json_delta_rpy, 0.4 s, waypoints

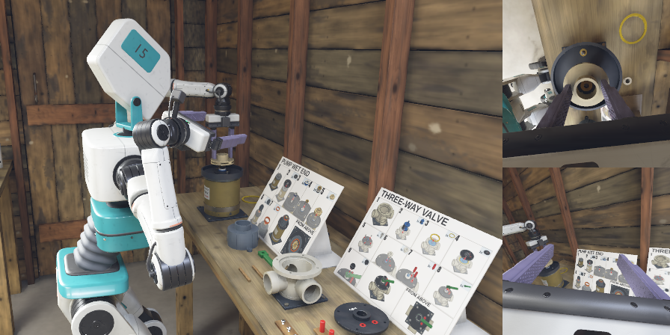R 250 -336 462, 82 56 -7, 51 -79 -33, 128. L 468 225 247, 0 0 -100, 100 -1 0, 58. Base. Camera -159 -1420 656, 40 88 -25, 91 -41 2

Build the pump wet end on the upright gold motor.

{"right": {"position": {"x": 0.1, "y": -0.3, "z": 0.0}}, "left": {"position": {"x": 0.1, "y": 0.1, "z": -0.4}, "rotation": {"roll": -0.1, "pitch": 0.4, "yaw": 41.5}}}
